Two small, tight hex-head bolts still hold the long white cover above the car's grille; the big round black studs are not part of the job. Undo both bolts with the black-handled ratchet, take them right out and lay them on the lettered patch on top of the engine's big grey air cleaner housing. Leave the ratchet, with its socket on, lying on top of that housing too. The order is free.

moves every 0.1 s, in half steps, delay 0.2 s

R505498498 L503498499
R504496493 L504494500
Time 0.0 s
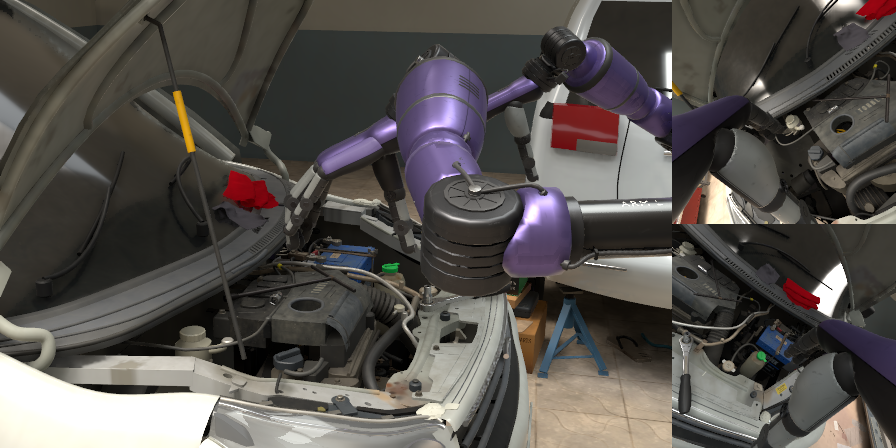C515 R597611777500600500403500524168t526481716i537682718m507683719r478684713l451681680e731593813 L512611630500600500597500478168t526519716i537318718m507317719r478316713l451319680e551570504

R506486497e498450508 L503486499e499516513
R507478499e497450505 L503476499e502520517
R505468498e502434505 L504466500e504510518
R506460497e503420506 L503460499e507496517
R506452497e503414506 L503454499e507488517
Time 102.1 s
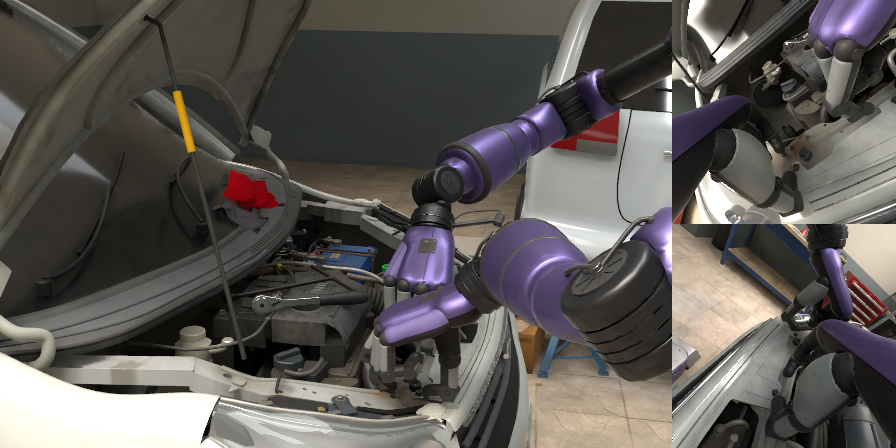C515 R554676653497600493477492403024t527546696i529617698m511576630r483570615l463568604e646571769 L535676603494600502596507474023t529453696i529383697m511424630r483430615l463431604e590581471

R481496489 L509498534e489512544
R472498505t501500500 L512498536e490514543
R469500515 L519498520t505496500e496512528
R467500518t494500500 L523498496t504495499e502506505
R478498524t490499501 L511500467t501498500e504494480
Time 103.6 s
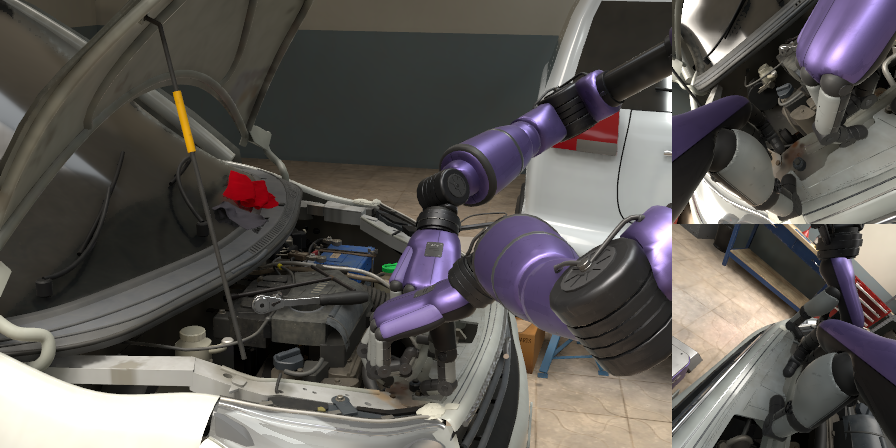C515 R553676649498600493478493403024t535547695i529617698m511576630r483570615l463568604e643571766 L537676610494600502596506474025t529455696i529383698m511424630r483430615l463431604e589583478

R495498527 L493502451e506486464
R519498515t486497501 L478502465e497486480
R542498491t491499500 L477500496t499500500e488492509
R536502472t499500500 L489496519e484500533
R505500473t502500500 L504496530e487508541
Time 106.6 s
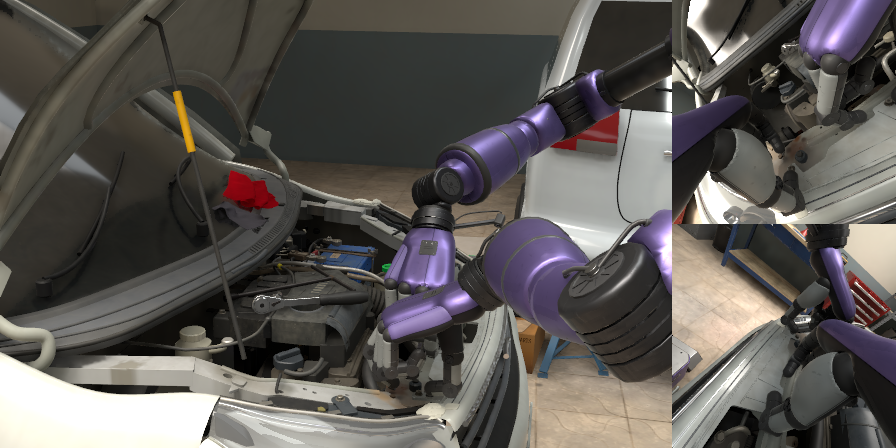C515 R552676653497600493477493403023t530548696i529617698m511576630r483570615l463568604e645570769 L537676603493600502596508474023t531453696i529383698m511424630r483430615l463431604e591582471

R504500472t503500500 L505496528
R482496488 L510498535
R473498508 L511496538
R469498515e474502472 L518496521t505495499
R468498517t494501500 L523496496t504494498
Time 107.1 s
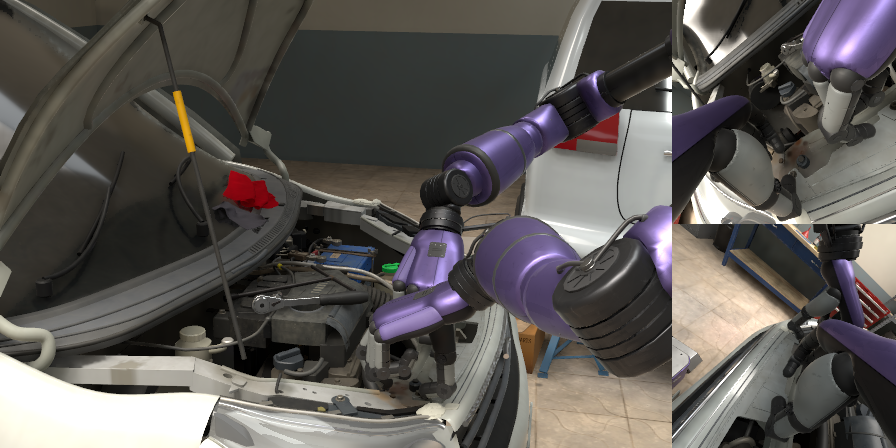C515 R554676649497600494478493403025t532546696i529617698m511576630r483570615l463568604e644571767 L536676608494600502596506474028t526457696i529383698m511424630r483430615l463431604e589583477

R479498522t489499501 L512496466
R494498528t488499501 L494502449t499500500e503482465
R516498516t486497501 L479502468e493480483
R536498492t489498500 L475500495
R534502471t499500500 L490498518t499501500
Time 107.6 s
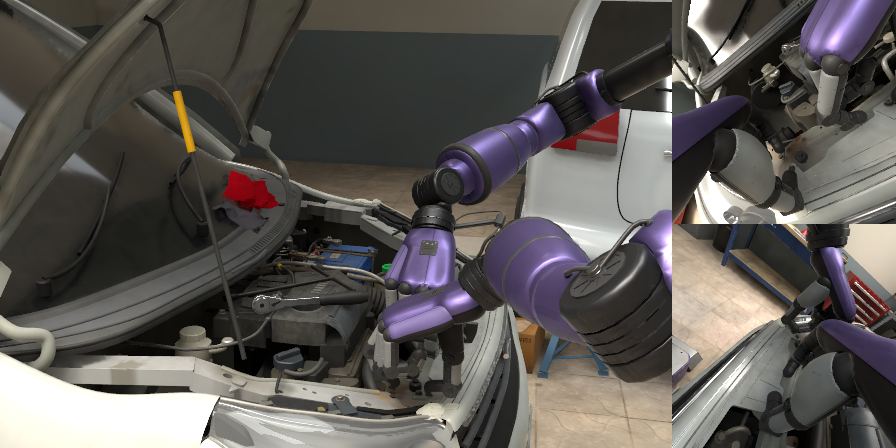C515 R552676654497600493477493403023t530547696i529617698m511576630r483570615l463568604e645570769 L537676603492600502596508474023t530452695i529383698m511424630r483430615l463431604e591581471

R505498473t503500500 L505496528
R482496488 L510498535
R474498506 L514498537t506498500
R469498515 L522498523t507496500e493508530
R467500518 L523498496t504495500
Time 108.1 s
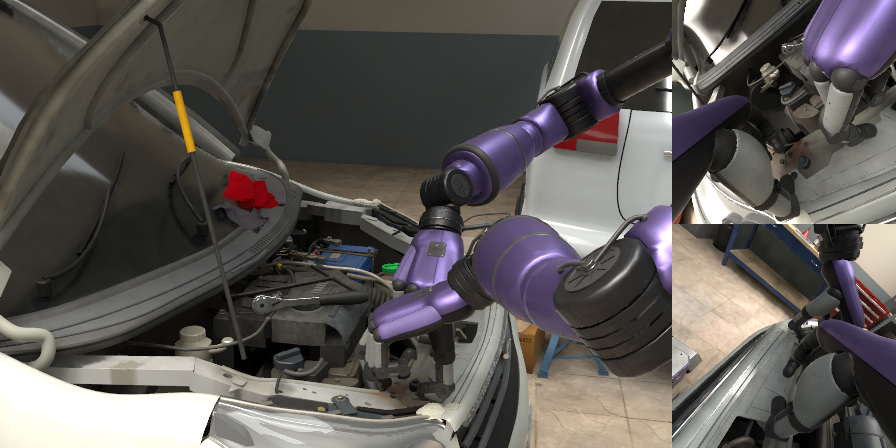C515 R554676649497600494478493403025t532546696i529617698m511576630r483570615l463568604e643571767 L536675608494600502596506474028t525457696i529383698m511424630r483430615l463431604e589583477

R478498524t489499501 L510500465t501499500
R495498527t488499501 L494504449t499500500
R519498515t486497501e504502502 L480502466
R541498493t491499500e503504499 L477500496
R536502472t499500500e491510484 L488496518
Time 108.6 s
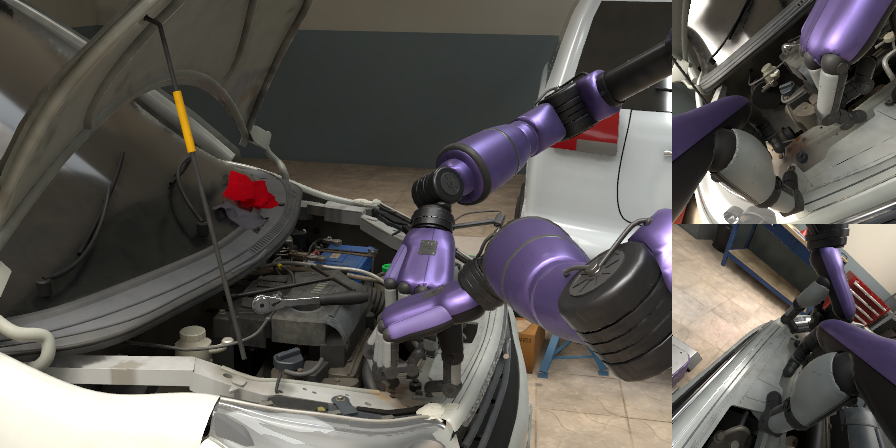C515 R552675654497600493477493403023t530547696i529617698m511576630r483570615l463568604e645570769 L537676603493600502596508474023t530453696i529383698m511424630r483430615l463431604e591582471

R505500473t502500500 L504496530
R481498489t503500500 L510496535e484508546
R471498507 L513496539
R469498515t498501500 L520496522t506495499
R468498517t494501500 L524496497
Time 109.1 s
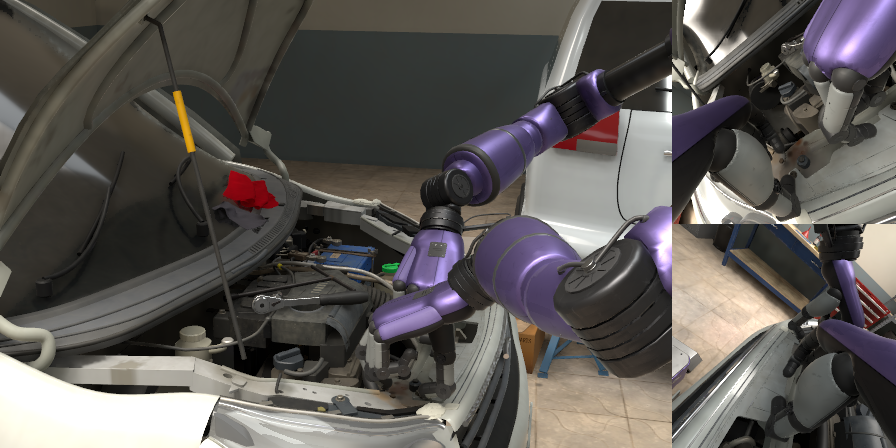C515 R554676649497600494478493403025t532546696i529617698m511576630r483570615l463568604e643570767 L536676608494600502596507474028t525457697i529383698m511424630r483430615l463431604e589583477

R479498522t489499501 L511496467
R494498528t487499501 L493502451t499500500
R516498516t485498501 L480504466t498501500e493482483
R539498492t489499500 L477500496
R536502472t499500500 L488496518
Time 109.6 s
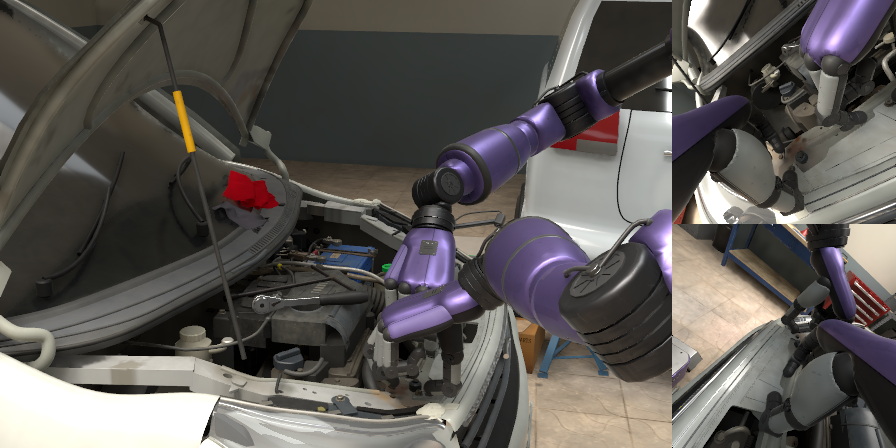C515 R552675654497600493477493403023t529547696i529617698m511576630r483570615l463568604e645570769 L537676603493600502596508474023t530452696i529383698m511424630r483430615l463431604e591582471

R505500473t503500500 L505496528
R481496489e468502467 L510498535
R471498507t503500500 L513498539t507498500
R467498514 L520496522t507494499
R467498518t494501500 L524496497
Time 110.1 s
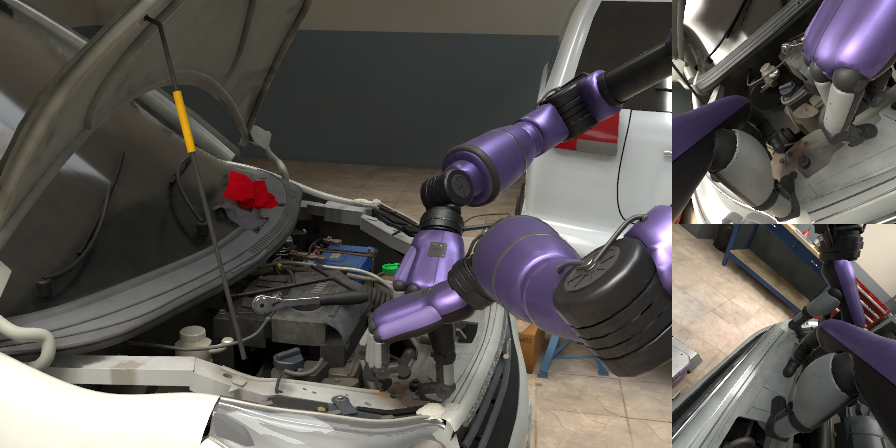C515 R555676649498600494478493403024t533546696i529617698m511576630r483570615l463568604e643570767 L536676608494600502596506474028t526458697i529383698m511424630r483430615l463431604e589583477

R478496524t489499500 L512498466t501497499e502490480
R495498527 L492502448t498500500e500480466
R517498514t486499500 L478502465t498501500e494482481
R545500488 L478500495
R536500472t500500501 L490498518t499501500
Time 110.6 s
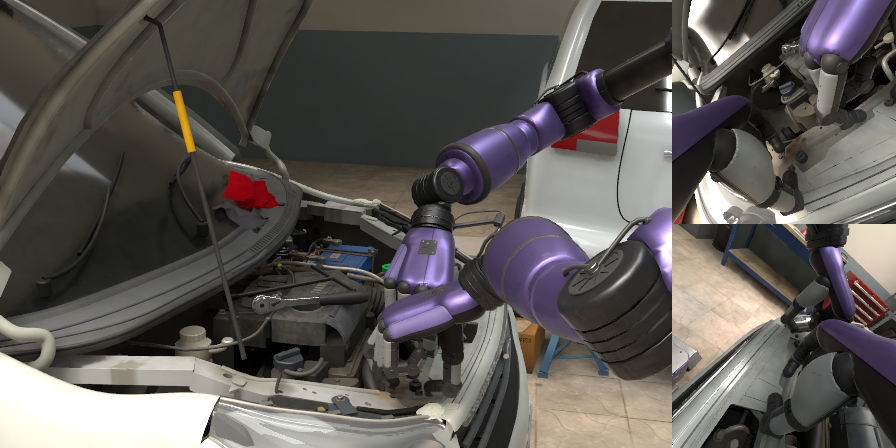C515 R551675654497600493477493403024t529547695i529617698m511576630r483570615l463568604e645570769 L537675603492600502596508474023t530452695i529383698m511424630r483430615l463431604e590581471

R505498473t502500500 L504496530
R481498489t502500500 L510498535
R472500505 L512498536t507497500
R469498515 L517496519t506494499
R467500518t494501501 L524496497e498500508
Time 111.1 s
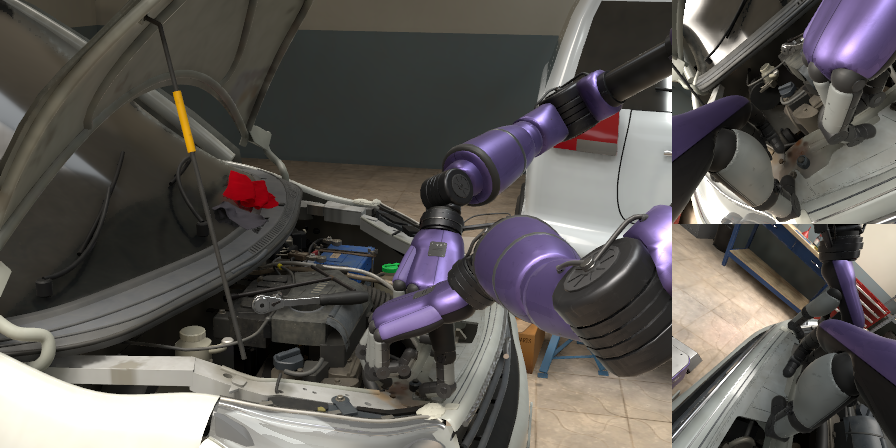C515 R554676649497600494478493403024t533546695i529617698m511576630r483570615l463568604e643571767 L536676608494600502596506474028t526457696i529383698m511424630r483430615l463431604e589583477

R479500522t490500501 L513496468t502496499e499490481
R495500527t487498502e496500495 L491500450t499500500e503484465
R518500517t485496501 L478504465t498501500e497484480
R534496496t483496501 L475500495
R533500473t498499500 L490498518t499501500
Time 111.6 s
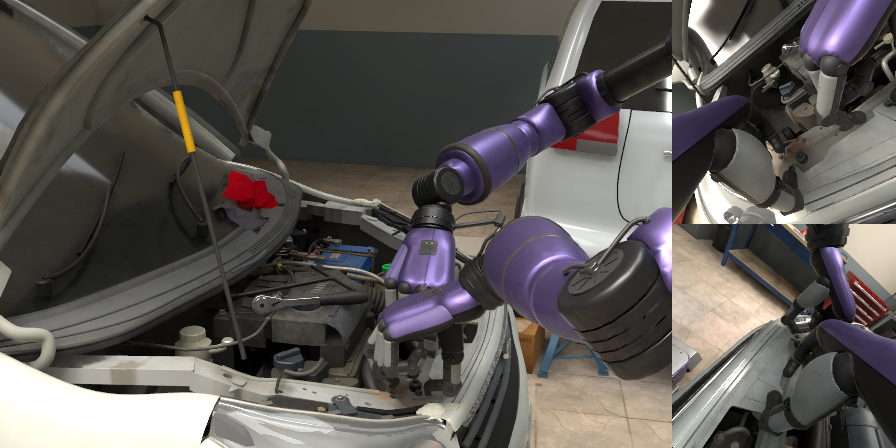C515 R552676653497600493477493403022t532548696i529617698m511576630r483570615l463568604e645569769 L537675603492600502596508474022t530452696i529383698m511424630r483430615l463431604e590581471

R505500473t503500500 L505496528
R482498488t505501500 L510498535
R472498505t503502499 L514498537t507497500
R469496515 L518496521t506495499
R467496518t494502499 L523496496t504494498e496500507
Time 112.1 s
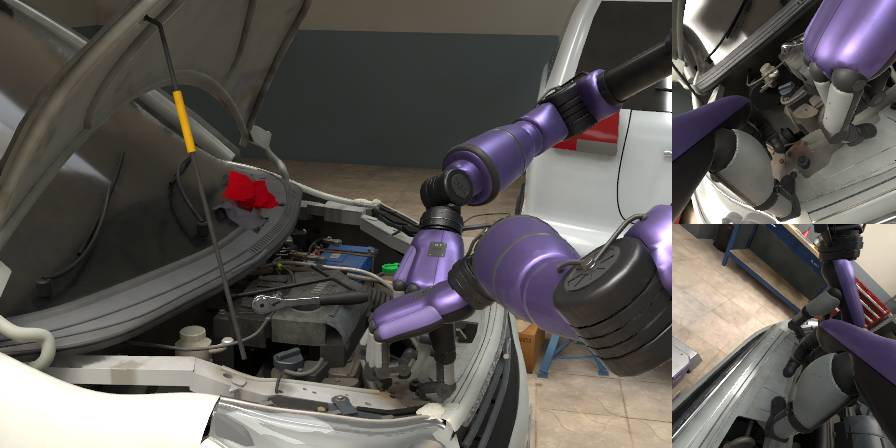C515 R554676649498600493478493403026t533545696i529617698m511576630r483570615l463568604e643571767 L536676608494600502596506474028t526457696i529383698m511424630r483430615l463431604e589583477

R479494522t490500500 L512498466t502497499
R488496530 L494502449t499500500
R490496526t486498501 L491502463t498502500
Rt488500500 L499500486t498501500
Rt498499500
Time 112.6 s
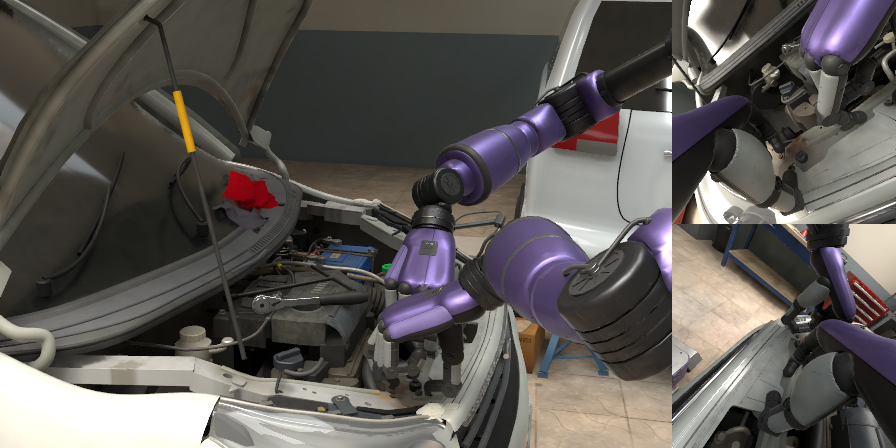C515 R551676654497600493477493403023t531547695i529617698m511576630r483570615l463568604e645570768 L537675603492600502596508474022t530452695i529383698m511424630r483430615l463431604e591582470

Rt501499500
hold
Rt502500500
R504498502
hold
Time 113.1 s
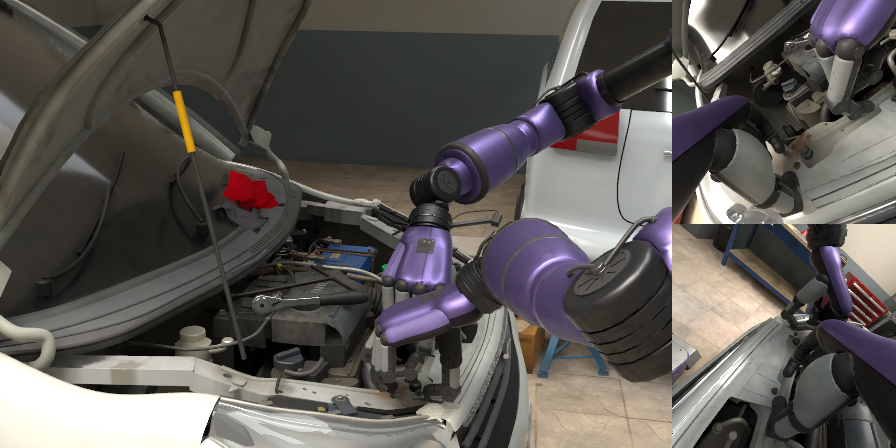C515 R551676654497600493478493403024t528546696i529617698m511576630r483570615l463568604e644571768 L537675602493600502596507474023t529453695i529383698m511424630r483430615l463431604e591582470

R502498501
R502498501
hold
hold
R529498489e493502492 L488498505
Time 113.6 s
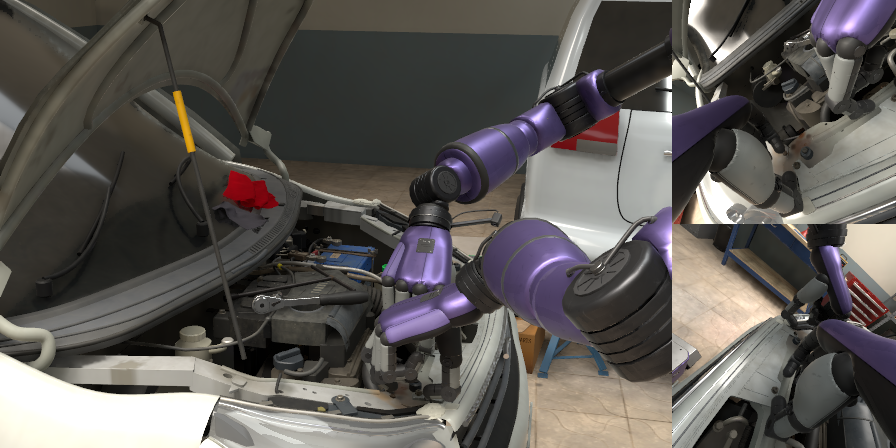C515 R551676655497600493478493403024t529546696i529617698m511576630r483570615l463568604e644571768 L537675602493600502596507474023t529453695i529383698m511424630r483430615l463431604e591582470

R549498477 L478498511
R533500473 L489498519
R502498476 L506498526
R481498489 L510498533e486508542
R472498505 L514498537t506499500
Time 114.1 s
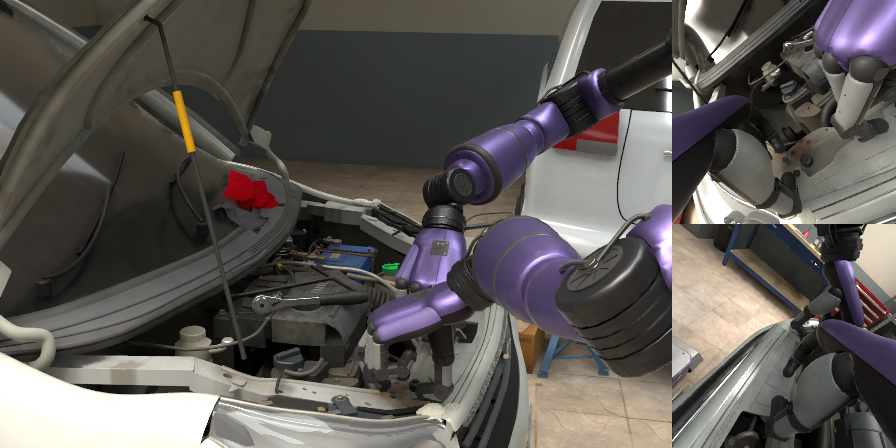C515 R556676649497600493478493403024t529546696i529617698m511576630r483570615l463568604e645570769 L535676605494600501596506474024t524454695i529383698m511424630r483430615l463431604e589582474

R469498515 L524498527t510497501
R467498518t494501500 L525500500t507495500
R478498524t489499501 L509500466t502498500
R493498526t487498501 L492502448t499500500e503482465
R518498512t486499501 L478502465t498501500
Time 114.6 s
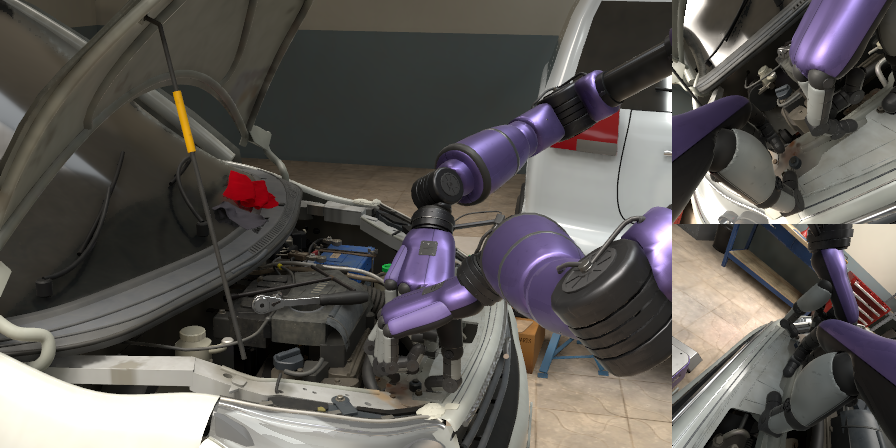C515 R552676652499600493477493403023t540547695i529617698m511576630r483570615l463568604e643571767 L539675607492600501596508474023t532453696i529383698m511424630r483430615l463431604e590583475

R548500487t497499500 L477500496t498501500
R536500472t501500500e490506485 L490496518
R503498474 L504496530
R478498490t502500500 L509498537
R474500506 L512498536t506496499
